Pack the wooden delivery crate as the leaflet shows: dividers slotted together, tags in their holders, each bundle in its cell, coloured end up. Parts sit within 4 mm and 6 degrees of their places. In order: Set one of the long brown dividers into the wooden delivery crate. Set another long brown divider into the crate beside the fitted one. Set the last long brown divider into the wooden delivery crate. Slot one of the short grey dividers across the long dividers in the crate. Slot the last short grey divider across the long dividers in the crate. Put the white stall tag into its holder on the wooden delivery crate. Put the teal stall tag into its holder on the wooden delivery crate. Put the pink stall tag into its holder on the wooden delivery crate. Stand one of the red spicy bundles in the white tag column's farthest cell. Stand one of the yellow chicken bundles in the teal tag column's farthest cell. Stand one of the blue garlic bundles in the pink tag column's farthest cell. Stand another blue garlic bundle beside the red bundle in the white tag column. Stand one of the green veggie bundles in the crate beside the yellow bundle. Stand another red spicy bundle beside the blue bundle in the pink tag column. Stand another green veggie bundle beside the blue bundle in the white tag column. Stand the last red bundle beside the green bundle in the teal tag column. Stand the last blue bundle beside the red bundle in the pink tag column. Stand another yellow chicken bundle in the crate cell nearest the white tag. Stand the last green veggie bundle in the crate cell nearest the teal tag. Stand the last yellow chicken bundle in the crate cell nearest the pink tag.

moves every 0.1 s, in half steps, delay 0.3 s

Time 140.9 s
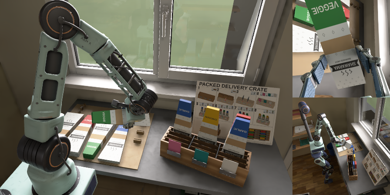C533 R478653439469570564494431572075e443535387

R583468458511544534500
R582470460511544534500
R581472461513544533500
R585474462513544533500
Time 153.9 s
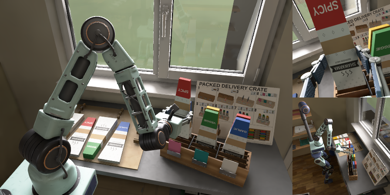C533 R535641429547526585588498452074e465550400

hold
hold
R508504519504500498500
R515512532507500498500
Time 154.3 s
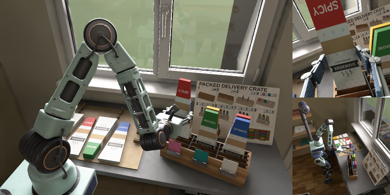C533 R535642431546526585588498453074e465551401

R515526527
R507536513
R502546504e528542526
R500556500e532550527
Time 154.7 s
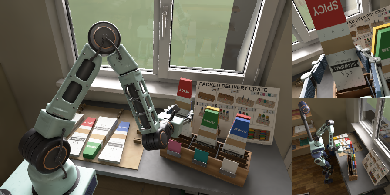C533 R538644435546523586588498453074e467553403

R498572499e542562528
R500582500e549574525
R500582500e546576523
R498570499e535564514
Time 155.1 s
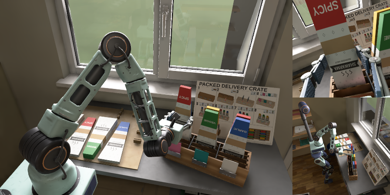C533 R538655436546523586588498453074e473562408

R498550499e526540502
R500532500e521520493
R500514500
hold
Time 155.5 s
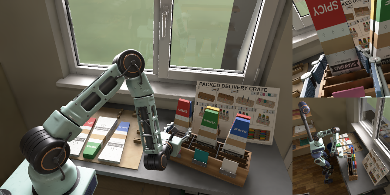C533 R538672436546523586588498453074e483578413

hold
hold
R500500500500500500523
hold
